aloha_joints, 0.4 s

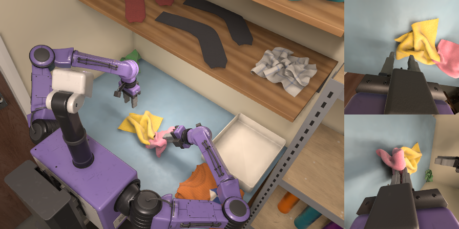R joints 78 57 96 114 -44 -61 -126, 439 -51 99, -8 76 -64, -7 64 77, 9. L joints 135 44 48 109 -36 -89 73, 472 199 138, -1 0 -100, -5 -100 0, 39. Torso joints 643. Base. Camera -197 -507 1189, 53 37 -76, 61 -79 4
[2.358, 0.762, 0.839, 1.907, -0.627, -1.551, 1.278, 0.42, 1.363, 0.999, 1.672, 1.996, -0.760, -1.073, -2.204, 0.10, 0.643, 0.000, 0.000, 0.000]

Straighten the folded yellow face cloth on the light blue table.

[2.358, 0.762, 0.839, 1.907, -0.627, -1.551, 1.278, 0.42, 1.369, 1.080, 1.661, 1.987, -0.712, -1.152, -2.251, 0.05, 0.643, 0.000, 0.000, -0.001]
